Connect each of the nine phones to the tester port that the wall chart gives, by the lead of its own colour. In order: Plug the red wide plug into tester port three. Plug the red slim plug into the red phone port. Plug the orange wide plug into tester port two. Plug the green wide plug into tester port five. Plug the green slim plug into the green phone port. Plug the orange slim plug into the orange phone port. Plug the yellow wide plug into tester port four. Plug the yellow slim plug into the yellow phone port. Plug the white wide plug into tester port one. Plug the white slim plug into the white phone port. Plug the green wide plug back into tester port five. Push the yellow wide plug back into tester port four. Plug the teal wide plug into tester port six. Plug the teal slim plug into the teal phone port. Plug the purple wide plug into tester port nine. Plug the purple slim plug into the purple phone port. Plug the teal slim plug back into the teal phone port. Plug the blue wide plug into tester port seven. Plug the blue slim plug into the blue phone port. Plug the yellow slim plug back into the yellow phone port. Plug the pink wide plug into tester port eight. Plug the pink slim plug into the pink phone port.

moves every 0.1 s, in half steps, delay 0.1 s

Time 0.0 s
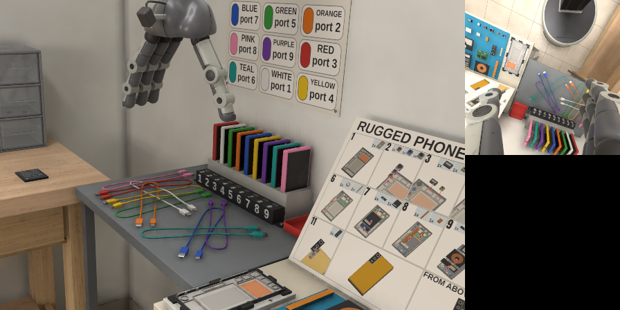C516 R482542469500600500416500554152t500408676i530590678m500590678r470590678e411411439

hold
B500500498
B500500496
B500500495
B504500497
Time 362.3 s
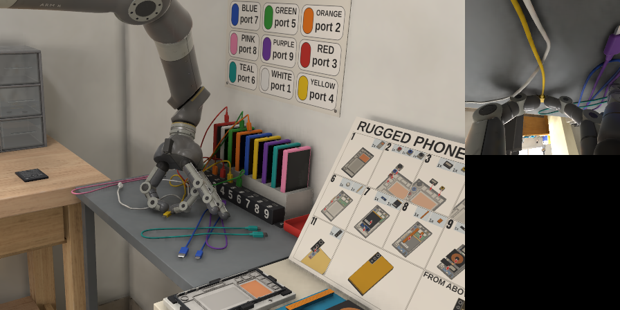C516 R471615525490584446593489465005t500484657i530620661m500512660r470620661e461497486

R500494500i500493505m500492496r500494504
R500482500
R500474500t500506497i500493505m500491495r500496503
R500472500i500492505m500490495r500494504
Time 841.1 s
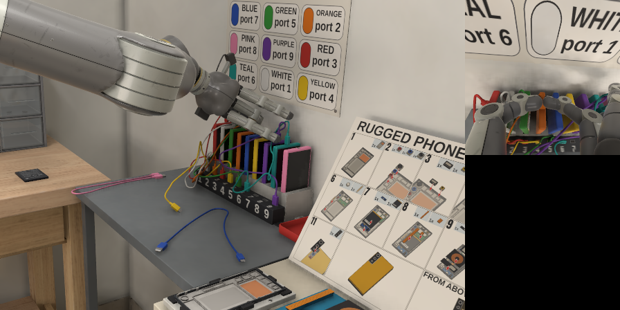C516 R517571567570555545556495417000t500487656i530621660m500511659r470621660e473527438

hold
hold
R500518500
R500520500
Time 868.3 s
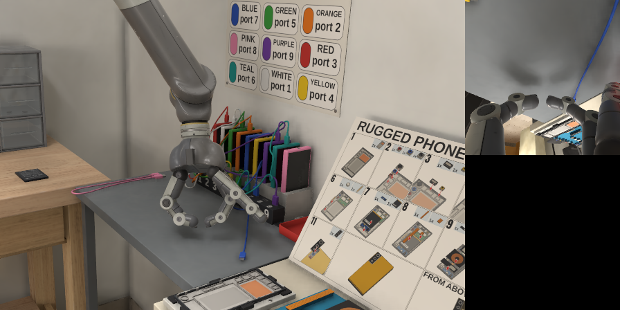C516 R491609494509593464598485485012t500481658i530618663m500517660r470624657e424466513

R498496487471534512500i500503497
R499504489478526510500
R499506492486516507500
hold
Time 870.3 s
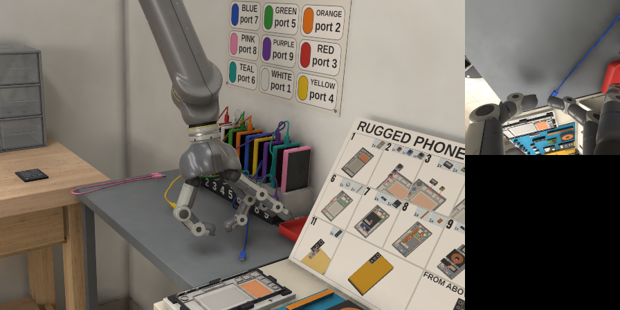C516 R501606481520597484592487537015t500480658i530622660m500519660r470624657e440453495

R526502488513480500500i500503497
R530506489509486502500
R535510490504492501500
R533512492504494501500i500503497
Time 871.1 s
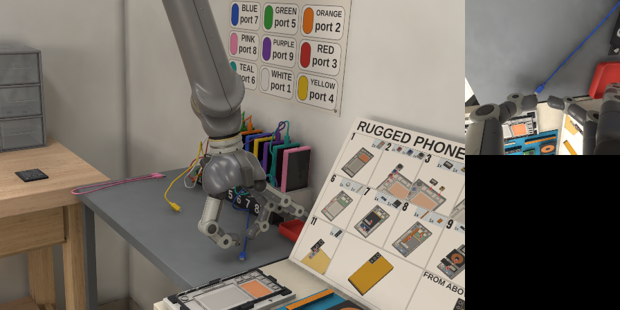C516 R512608478521598497584483552015t500480658i530620661m500519660r470624657e455451474

R500500500500500500500i500503497
R500508500i500503497
R499522502i500503497
R500528503500498500500i500503497
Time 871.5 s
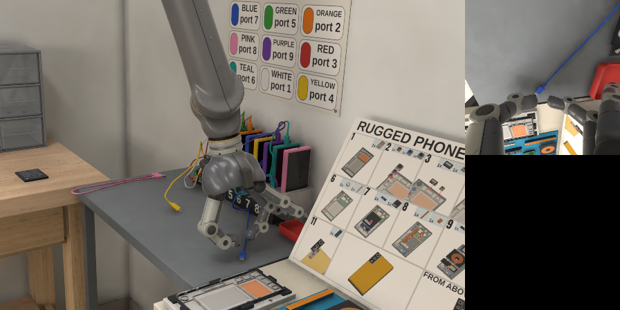C516 R512609478521598497584483552015t500480658i530617663m500519660r470624657e455452474

R500524500
R500518500
R497516500
R500512500i500506495
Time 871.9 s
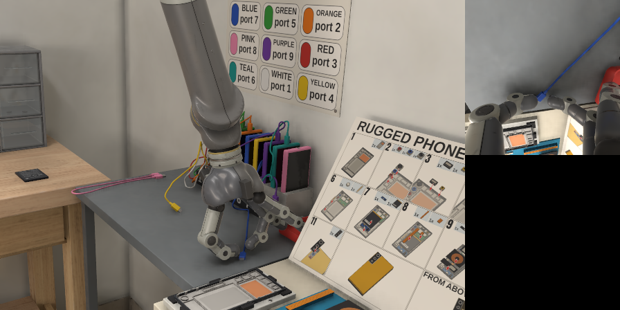C516 R512615478521598497584484552015t500480658i530615665m500519660r470624657e457456475

hold
hold
R502504501t500502502i500508493m500495500
Rt500503502i500507494
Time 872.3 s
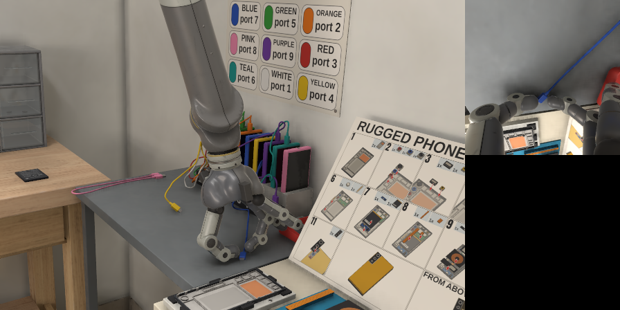C516 R511615478521598497584484552014t500481656i530618663m500518660r470624657e457457475

Rm500498500
Rt500502502m500500499
Rt500502502
hold
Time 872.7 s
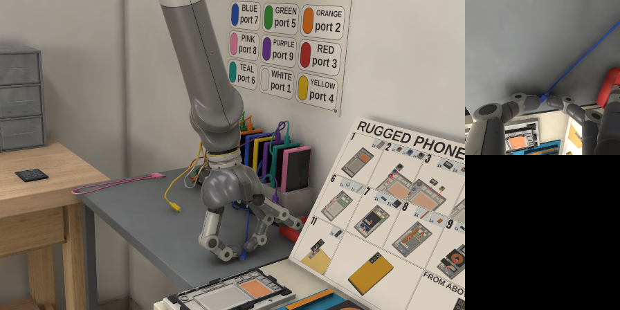C516 R511615478521598497584484552008t500485656i530625657m500517661r470624657e457457475

Rt500502502
hold
Rt500501502
Rt500501502
Rt500501502
Rt500501502
Rt500502502
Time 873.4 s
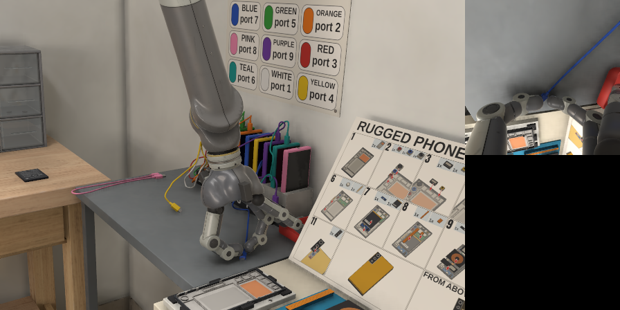C516 R511615478521598497584484552005t500489656i530625657m500518661r470624657e457457475

Rt500499501
Rt500499500i500499501m500494497r500498501
Rt500501499i500495504m500490495r500494505
Rt500503498i500491508m500487493r500493506
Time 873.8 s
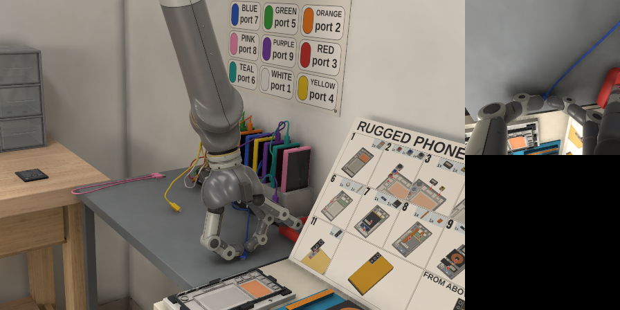C516 R512615478521598497584483552004t500490656i530624657m500518661r470623658e458457475

Rr500492506
Rt500503499i500492506r500492506
Rt500502500i500492506m500493497r500492506
R498502499t500502500i500492506m500493497r500492505
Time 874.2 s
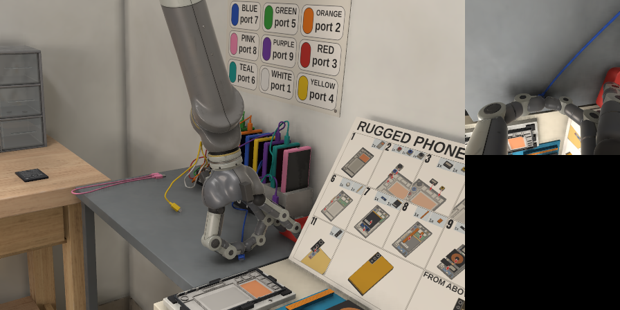C516 R512615478521598497584483552000t500492654i530614666m500512657r470614666e458457475

R498498499i500492505r500492505
R498494499t500503500i500496502m500492497r500492505
R500488500r500492505
R500486500t500499503i500519485m500500502r500520486
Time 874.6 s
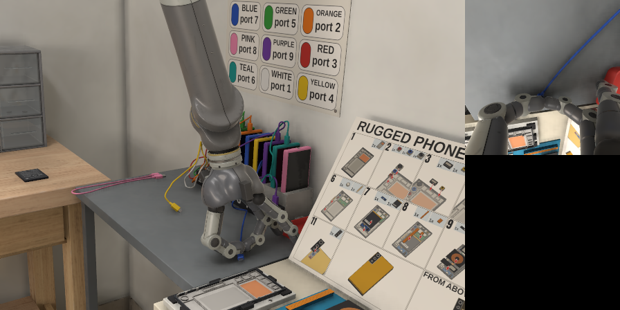C516 R512614478521598497584484552000t500492655i530606671m500511658r470604672e457457475

Rm500497502
hold
R500500500t500499501m500499499
Rt500503498i500499501m500494496r500499501
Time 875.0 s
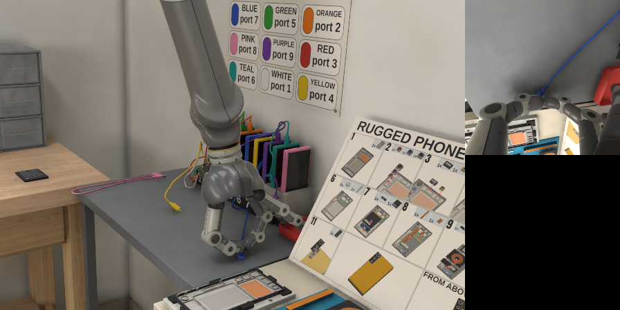C516 R512613478521598497584483552000t500491658i530623658m500511661r470624658e457455474

Ri500497503m500493496r500496503
Rt500500499i500498502m500497497r500497502
Rt500494500i500501499m500502499r500501499
Rt500492501i500503498m500505500r500504497
Rt500493501
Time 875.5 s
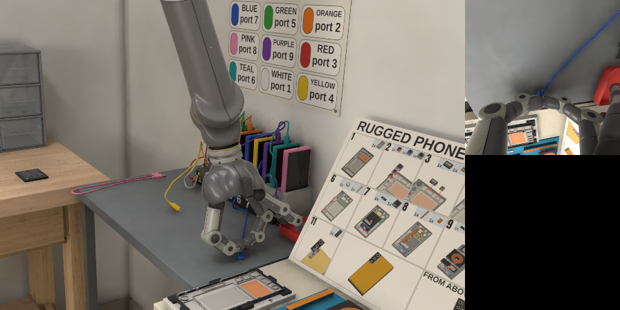C516 R512613478521598497584483552000t500490657i530622659m500511660r470621660e457455474

Rm500504501
Rm500502500
hold
R499500504502500501500t500499500
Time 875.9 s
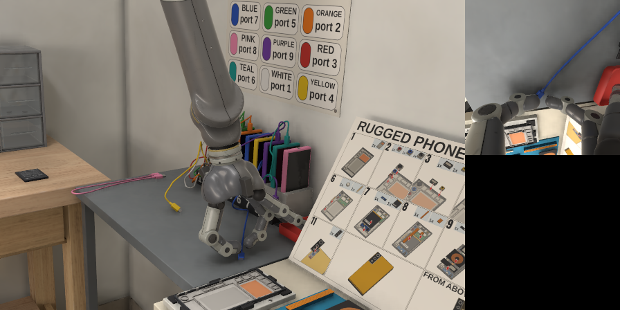C516 R512613478521598497584483552009t500483658i530625657m500515660r470625657e457455474

R498498514506502505500
R499494523510502506500
R500496524512502508500
R500500521509500508500
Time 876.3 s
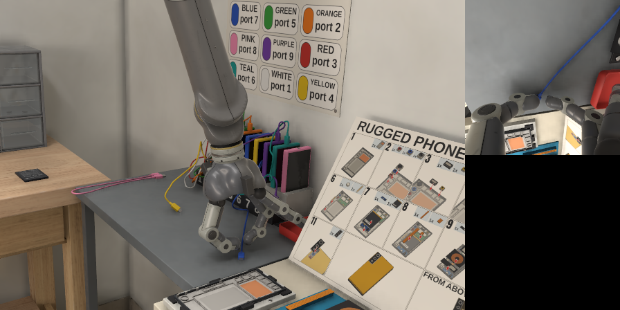C516 R511612482518598502585484551009t500483658i530625657m500516660r470624657e458455471

R501510511505500504500
R499516504
R494516500
R489512498
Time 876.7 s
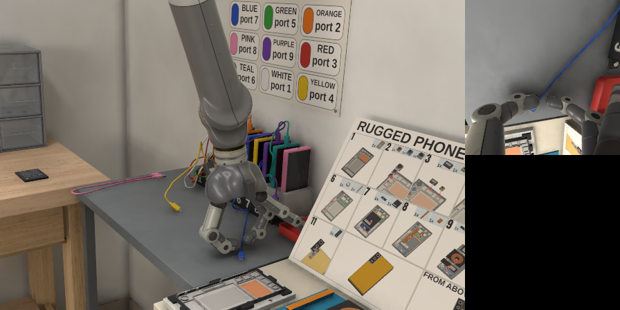C516 R511615484515599504585485550009t500483658i530625657m500516660r470625657e461457467

R481506497
R479500497
R476498498
R479500497
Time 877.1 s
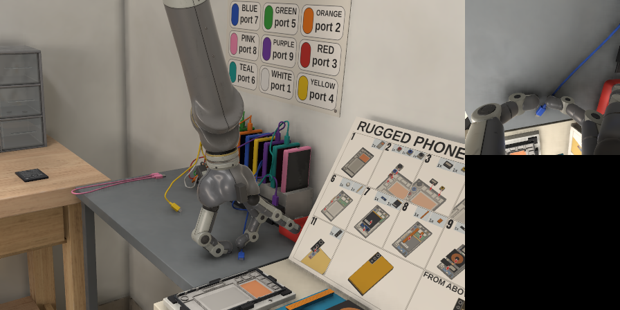C516 R507616483515599505585484550009t500483658i530625657m500516660r470624657e461457468

hold
R497500500
hold
hold
R507494498499498502500
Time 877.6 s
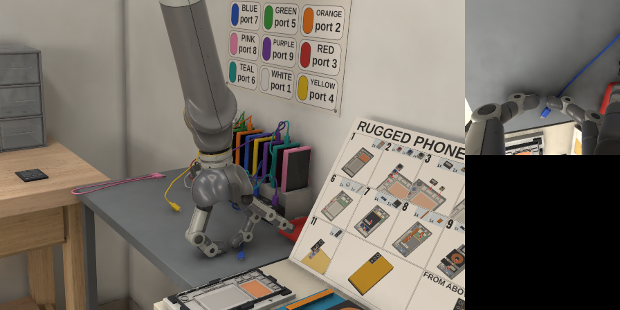C516 R505616483515599505585484550009t500483658i530625657m500516660r470624657e460456468

R514488499499496502500
R523490498499494502500
R525496495496492502500
R522506495496494502500
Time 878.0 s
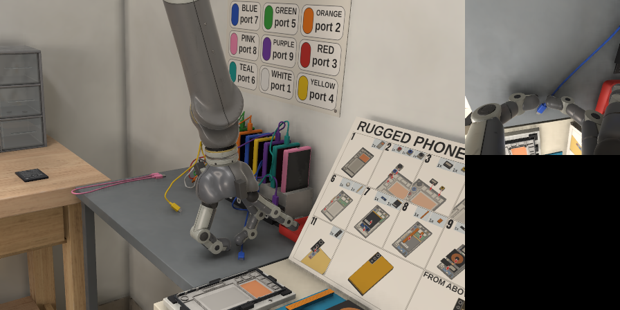C516 R508614483514599504584485552009t500483658i530625657m500516660r470624657e460455467

R514510499499496502500
R508508499
R503504500
R500504500
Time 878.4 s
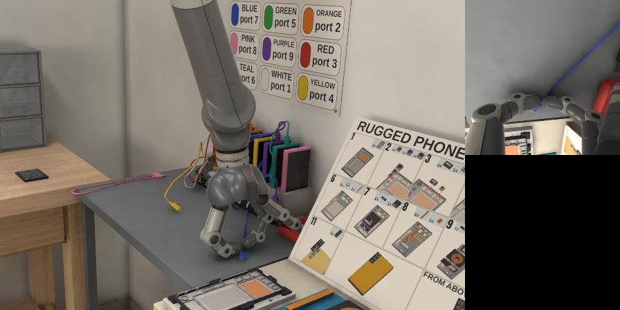C516 R511616482513599503582487556009t500483658i530625657m500516660r470624657e462458467

hold
R500502500
R500504500
hold
